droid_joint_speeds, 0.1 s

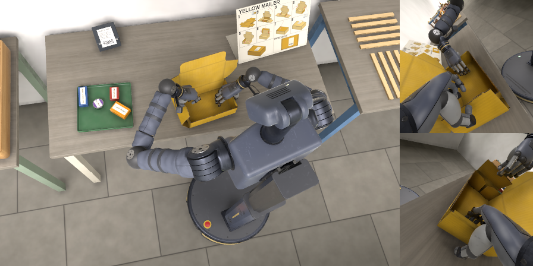R joints 21 38 -45 103 69 -63 -49, 411 -102 16, 1 3 -100, 7 100 3, 73, tips 15 3 124, 21 91 125, 4 91 125, -13 91 122, -27 92 108. L joints 37 39 -46 109 78 -80 -44, 428 113 127, 0 5 -100, 8 100 5, 22, tips 16 -19 106, 17 -67 108, 7 -44 74, -10 -39 65, -22 -40 58. Torso joints 742. Base. Camera -159 426 1534, 29 -20 -94, -42 -90 6

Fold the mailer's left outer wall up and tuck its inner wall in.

[0.01, -0.01, -0.01, 0.02, -0.03, -0.01, 0.04, 0.22, 0.000, 0.000, 0.000, 0.000, 0.000, 0.000, 0.000, 0.000, 0.000, 0.000, 0.000, 0.000, 0.000, 0.000, 0.000, -0.32, 0.42, 0.48, 0.01, 0.60, 0.27, -0.46, 0.80, 0.000, 0.000, 0.000, 0.000, 0.000, 0.000, 0.000, 0.000, 0.000, 0.000, -0.009, 0.007, 0.000, 0.000, 0.000, -0.001, 0.000, 0.000, 0.00]
